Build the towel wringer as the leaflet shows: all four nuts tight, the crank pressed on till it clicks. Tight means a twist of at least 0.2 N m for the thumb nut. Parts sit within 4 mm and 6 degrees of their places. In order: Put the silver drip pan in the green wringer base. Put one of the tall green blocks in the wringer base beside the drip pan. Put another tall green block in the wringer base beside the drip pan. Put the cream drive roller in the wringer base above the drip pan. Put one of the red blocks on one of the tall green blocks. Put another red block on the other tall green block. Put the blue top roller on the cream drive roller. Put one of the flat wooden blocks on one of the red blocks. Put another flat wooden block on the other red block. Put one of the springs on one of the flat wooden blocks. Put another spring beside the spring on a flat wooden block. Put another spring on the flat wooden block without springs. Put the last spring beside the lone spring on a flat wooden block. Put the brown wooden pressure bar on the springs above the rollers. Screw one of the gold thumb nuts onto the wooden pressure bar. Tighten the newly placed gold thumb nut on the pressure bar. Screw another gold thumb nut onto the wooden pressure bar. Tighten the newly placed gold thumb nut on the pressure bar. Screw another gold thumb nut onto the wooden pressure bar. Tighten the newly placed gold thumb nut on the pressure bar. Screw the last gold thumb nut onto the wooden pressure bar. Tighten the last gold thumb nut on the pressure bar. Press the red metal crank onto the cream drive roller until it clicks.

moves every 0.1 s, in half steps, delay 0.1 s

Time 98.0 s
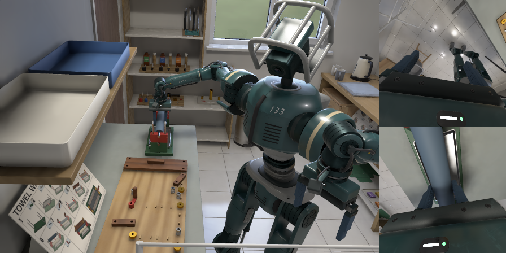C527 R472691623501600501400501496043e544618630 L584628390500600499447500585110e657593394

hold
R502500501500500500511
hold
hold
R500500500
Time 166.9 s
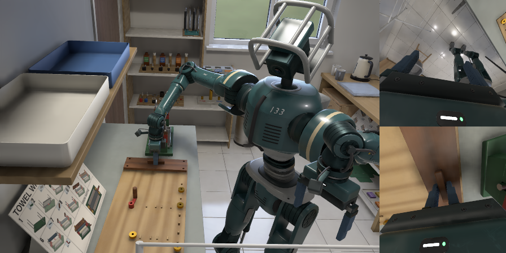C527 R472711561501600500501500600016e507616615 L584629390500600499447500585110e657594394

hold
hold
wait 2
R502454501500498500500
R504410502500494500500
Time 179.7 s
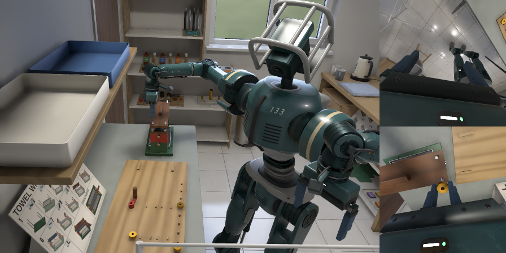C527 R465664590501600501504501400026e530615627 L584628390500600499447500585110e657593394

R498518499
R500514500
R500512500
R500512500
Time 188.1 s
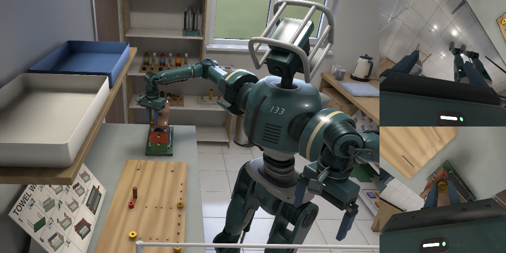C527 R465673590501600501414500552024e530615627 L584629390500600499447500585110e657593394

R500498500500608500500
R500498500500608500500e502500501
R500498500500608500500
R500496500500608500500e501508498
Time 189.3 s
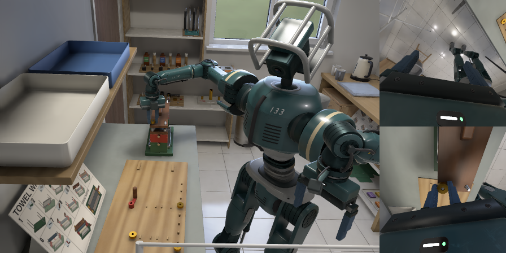C527 R465673590501600500597499523024e530615627 L584628390500600499447500585110e657593394

R500496500500608500500e502504501
R500496500500608500500
R500496500500600500500
R500496500500564500500
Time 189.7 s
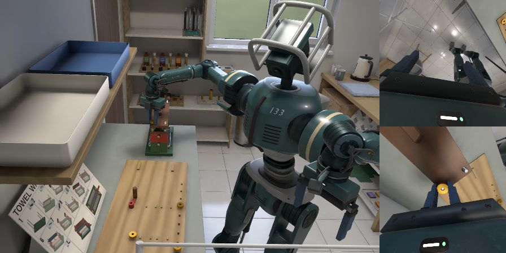C527 R465673590501600500585500448024e530616627 L584628390500600499447500585110e657594394

R500496500500524500500
hold
hold
R500496500500492500510
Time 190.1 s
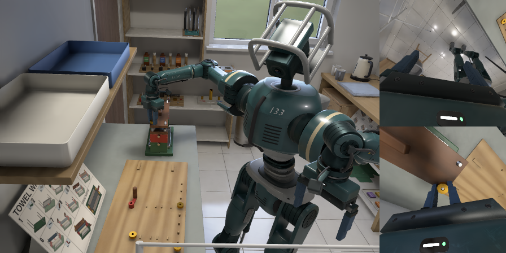C527 R465673590501600500574500433024e530615627 L584628390500600499447500585110e657593394

R500496500500480500508e499508497
R501500498500444500500
R500502500500410500500
R502502501500392500500
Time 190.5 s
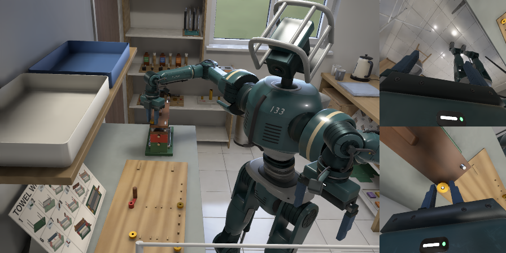C527 R465673590500600500590500456032e530616627 L584629390500600500447500585110e657593394

R500500500500388500500e500500500
R500500500500386500500
R500500500502386501500e502502501
R500500500500386500500
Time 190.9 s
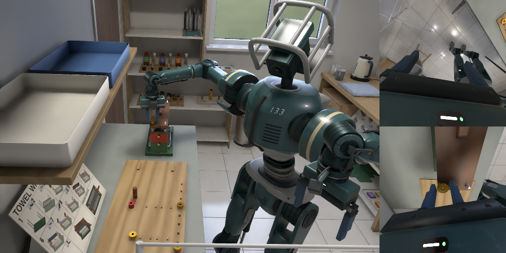C527 R465673590501600500593499536032e530616627 L584629390500600499447500585110e657594394

R500500500500388500500e502502501
R500500500500388500500
R500500500500386500500
R500500500500386500500e501502498
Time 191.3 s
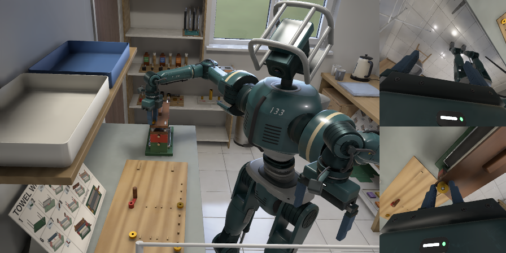C527 R465673590501600500537499593032e530616627 L584628390500600499447500585110e657594394

R500500500500388500500
R500500500500388500500
R500502500500386500500e502500501
R500500500500386500500
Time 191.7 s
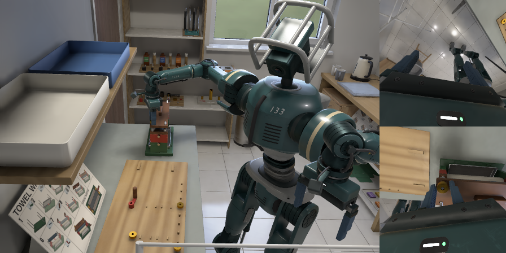C527 R465673590501600501457500590032e530615627 L584629390500600499447500585110e657594394

R500500500500388500500
R501500498500388500500e504500502
R500500500500388500500
R500498500500386500500
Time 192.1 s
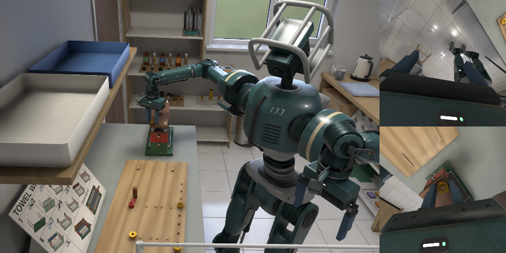C527 R465673590500600501404500529032e530615627 L584629390500600499447500585110e657594394

R500500500500386500500e503504499
R500500500500388500500
R500500500500388500500
R500500500500386500500
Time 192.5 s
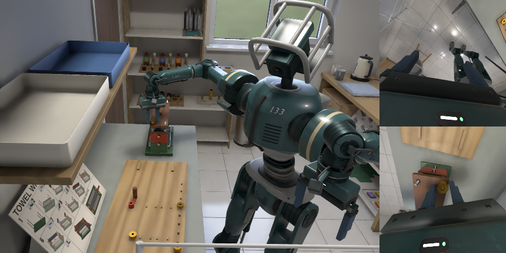C527 R465673590500600501414500449032e530615627 L584628390500600499447500585110e657593394

R500500500500386500500e500500500
R500500500500388500500
R500500500500394500468
R500500500500426500500e501502498
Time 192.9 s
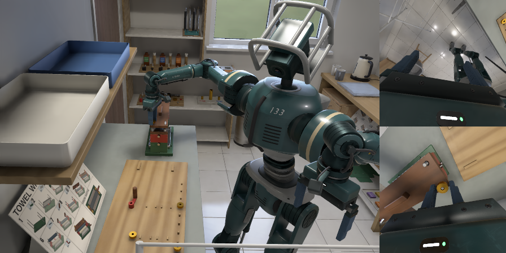C527 R465673590500600500479500402032e530615627 L584628390500600499447500585110e657594394

hold
R500500500500534500500
R500500500500586500500
R500500500500610500500e499506497
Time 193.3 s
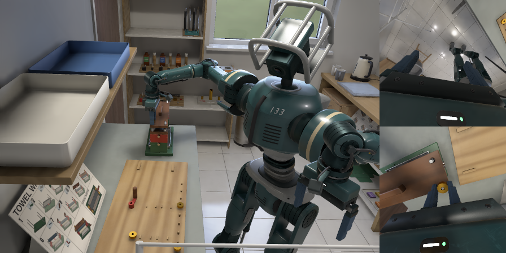C527 R465673590500600500482500402024e530615627 L584629390500600499447500585110e657594394

R500500500500614500500
R500500500500614500500
R500500500500614500500
R500500500500616500500e500502500
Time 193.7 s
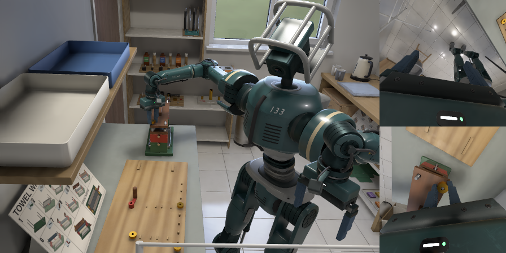C527 R465673590500600501416500447024e530615627 L584629390500600499447500585110e657594394

R500500500500614500500
R500500500500614500500
R500500500500614500500e499504497
R500500500500614500500
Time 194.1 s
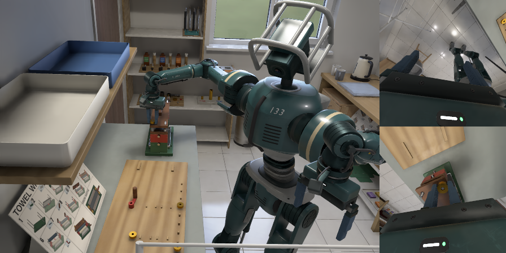C527 R465673590500600501404500527024e530615627 L584628390500600499447500585110e657594394

R500500500500614500500
R500500500500616500500
R500500500500616500500e504502502
R500500500500614500500
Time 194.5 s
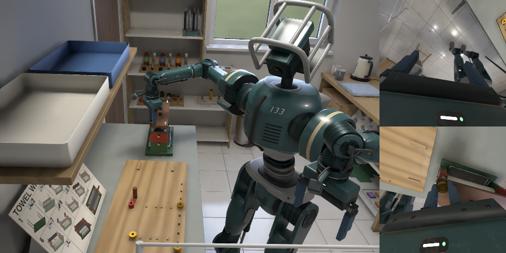C527 R465673590501600501456500590024e530615627 L584629390500600499447500585110e657594394

R500500500499614502500e503508499
R500500500499614502500
R500500500500614500500
R500500500500614500500
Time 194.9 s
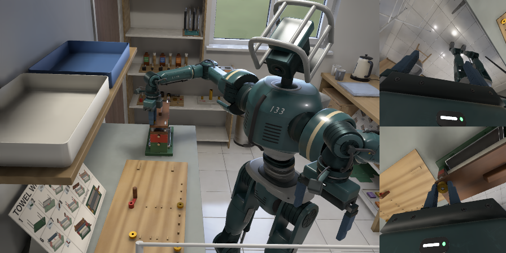C527 R465673590501600501537499593024e530616627 L584628390500600499447500585110e657593394

R500500500500614500500e500504500
R500500500500614500500
R500500500500616500500
R500500500500614500500e502500501
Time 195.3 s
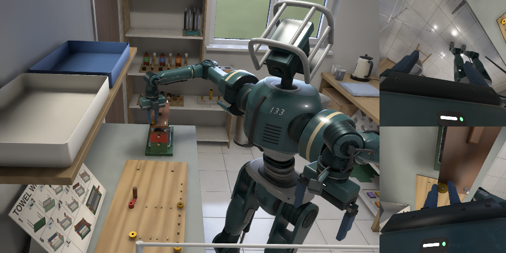C527 R465673590501600501594499535024e530616627 L584628390500600499447500585110e657594394

R500500500500614500500
R500500500500614500500
R500500500500608500500e501506498
R500498500500568500500
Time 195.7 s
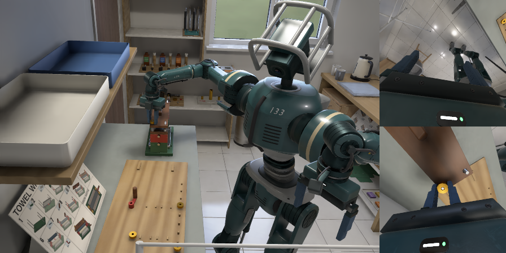C527 R465673590501600500589500455024e530615627 L584628390500600499447500585110e657594394

R500498500500526500500
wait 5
R500496500
hold
hold
R500496500500494500510
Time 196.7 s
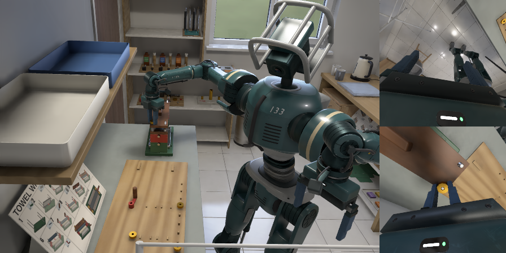C527 R465673590501600500578500437024e530616627 L584628390500600499447500585110e657594394

R500498500500480500508
R500498500500444500500
R500500500500410500500
R500500500500390500500e502500501
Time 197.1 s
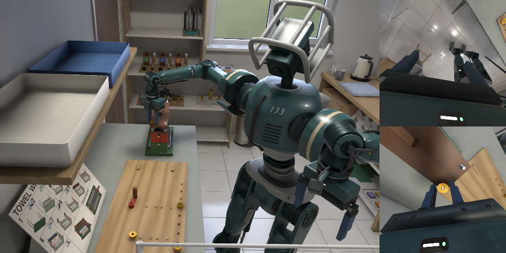C527 R465673590501600500588500453032e530616627 L584628390500600499447500585110e657594394

R503502499500386500500
R501500498500386500500
R500500500500388500500e502500501
R500500500500388500500
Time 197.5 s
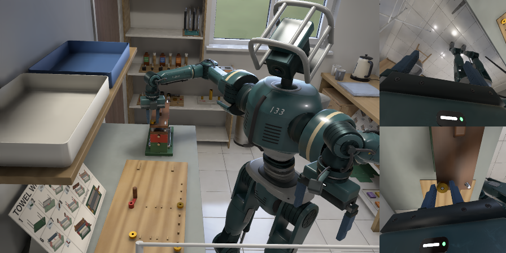C527 R466673590501600500595499532032e530615627 L584628390500600499447500585110e657594394

R500500500500388500500
R500500500500388500500e501504498
R500500500500388500500
R500500500500386500500
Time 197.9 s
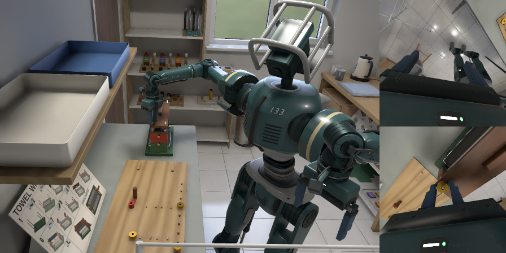C527 R466673590501600501541499591032e530616627 L584628390500600499447500585110e657594394

R500502500500386500500
R500500500500386500500e502504501
R500500500500386500500
R500500500500388500500
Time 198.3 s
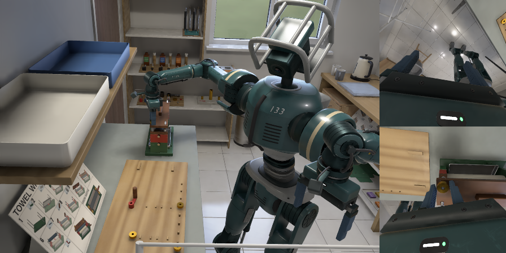C527 R466673590501600501460500592032e530615627 L584629390500600499447500585110e657594394

R500500500500388500500
R500500500500388500500e503504499
R500498500500388500500
R500500500500386500500
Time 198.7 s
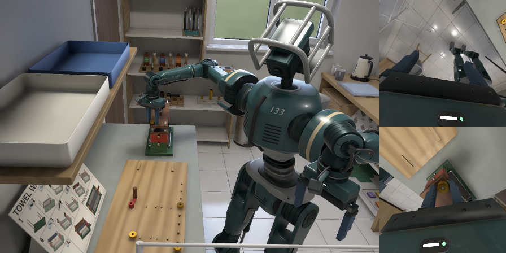C527 R466673590500600501406500533032e530615627 L584628390500600499447500585110e657594394

R500502500500386500500
R500500500500386500500e502502501
R500500500500388500500
R500500500501388498500
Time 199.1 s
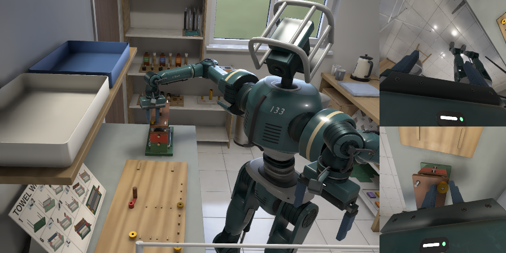C527 R466673590500600501412500453032e530615627 L584629390500600499447500585110e657594394

R500500500501386498500e500500500
R500500500500386500500
R500500500500394500468
R500500500500426500500
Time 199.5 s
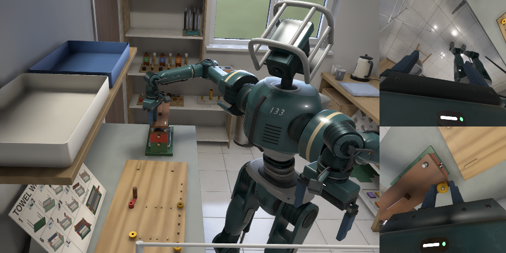C527 R466673590500600501475501403032e530615627 L584629390500600499447500585110e657594394

hold
R500500500500534500500e503506499
R500500500500586500500
R500500500500610500500
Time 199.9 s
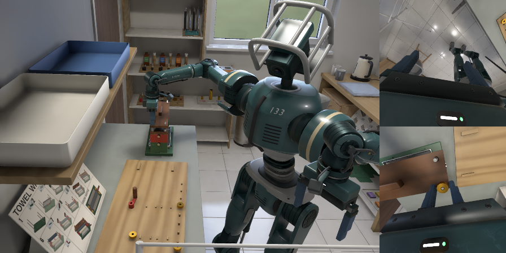C527 R466673590500600501497501400032e530615627 L584628390500600499447500585110e657594394

R500500500500614500500e501506498
R500500500500614500500
R500500500500614500500
R500500500500614500500
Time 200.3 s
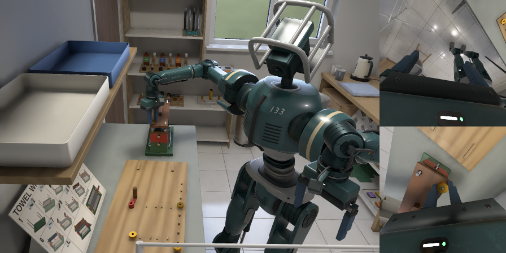C527 R466673590501600501425501434026e530616627 L584628390500600499447500585110e657594394

R500500500500614500500e504502502
R500500500500614500500
R500500500500616500500
R500500500500616500500e504502502
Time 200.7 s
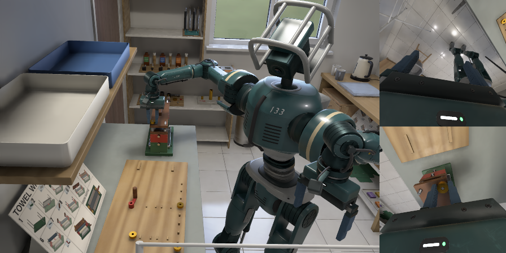C527 R465673590501600501401501511026e530615627 L584629390500600499447500585110e657594394

R500500500500614500500
R502500501500614500500
R502500501500614500500e503504499
R502500501500614500500
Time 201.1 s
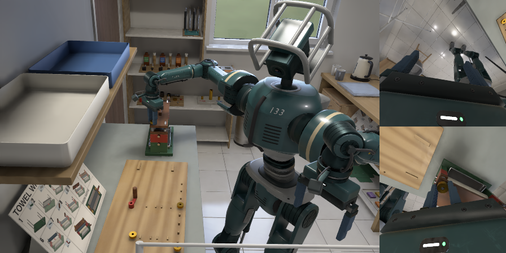C527 R465673590501600500441500581026e530615627 L584628390500600499447500585110e657594394

R500500500500614500500
R500500500500614500500e502500501
R502500501500614500500
R502500501500616500500e504502502
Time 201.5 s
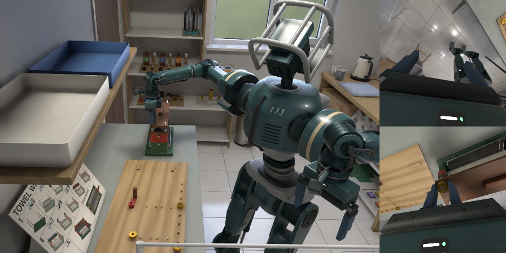C527 R465673590501600500521499598026e530615627 L584629390500600499447500585110e657594394

R503498499500616500500
R501498498500614500500e501506498
R501498498500614500500
R501498498500614500500
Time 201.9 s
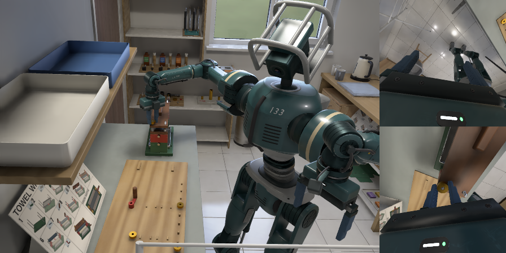C527 R465673590501600500587499550026e530616627 L584628390500600499447500585110e657594394

R500498500500614500500
R500498500500614500500e500506500
R500498500500606500500
R501498498500568500500
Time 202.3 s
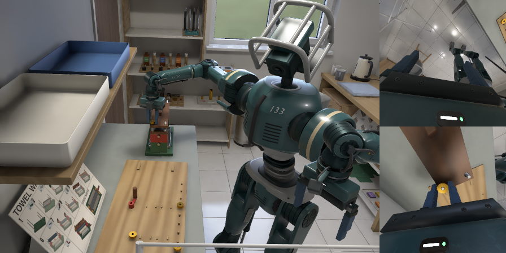C527 R465673590501600500595500469026e530616627 L584629390500600499447500585110e657594394

R501498498500526500500
hold
R500498500500500500500
R500498500500500500510
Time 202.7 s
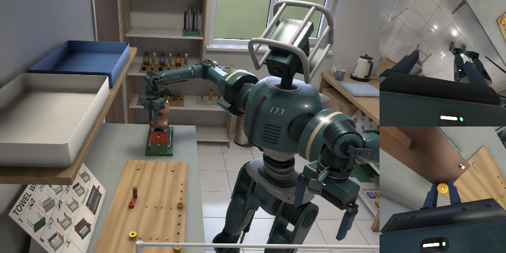C527 R466673590501600501581500442026e530616627 L584628390500600499447500585110e657594394

R500498500500494500506
R500500500500480500500
R500502500500444500500
R500500500500408500500e502500501
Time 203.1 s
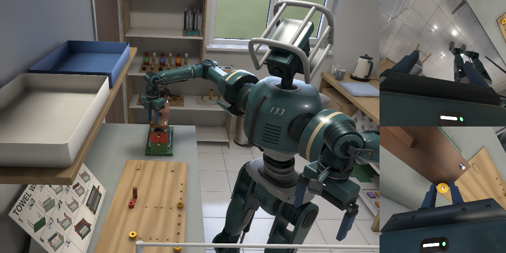C527 R466673590500600500585500447032e530616627 L584629390500600499447500585110e657594394

R500500500500390500500
R500500500500388500500e502502501
R500500500500388500500
R500500500500386500500
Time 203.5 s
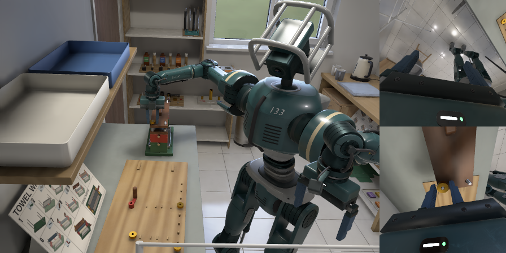C527 R465673590500600500598500518032e530616627 L584629390500600499447500585110e657594394

R500500500500386500500e501504498
R500500500500386500500
R500500500500386500500
R502502501500386500500
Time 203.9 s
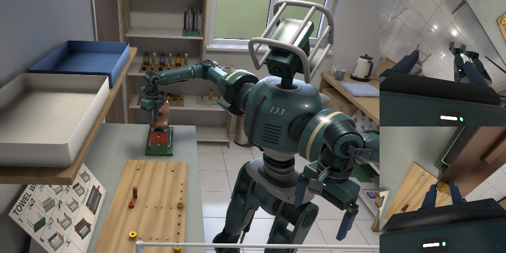C527 R465673590501600500554500584032e530616627 L584628390500600499447500585110e657594394

R500500500500388500500e504500502
R500500500500386500500
R500500500500386500500e502502501
R500500500500386500500
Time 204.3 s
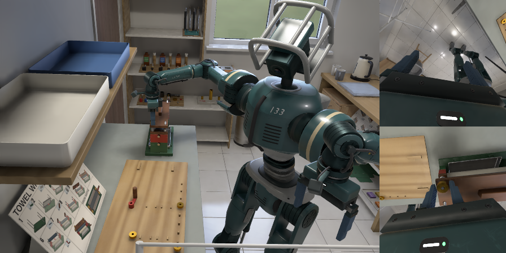C527 R466673590501600501473500596032e530615627 L584629390500600499447500585110e657594394

R500500500500388500500
R500500500500388500500e501504498
R500500500500386500500
R500500500500386500500
